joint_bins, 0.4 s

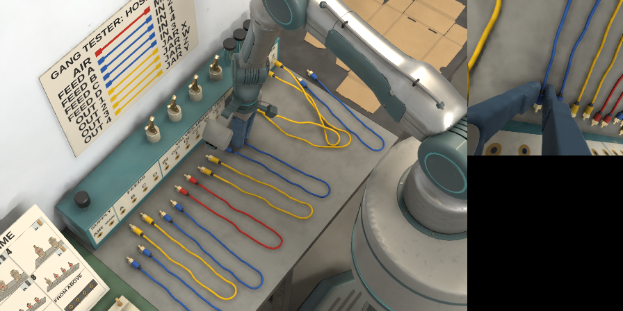R joints 8 75 89 35 23 -51, 557 -17 12, -4 24 -97, -17 96 24, 10. Torso joints 414. Camera -47 660 1502, 34 -37 -87, -77 -64 -3

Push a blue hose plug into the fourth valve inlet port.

128 115 138 125 130 131 16 128
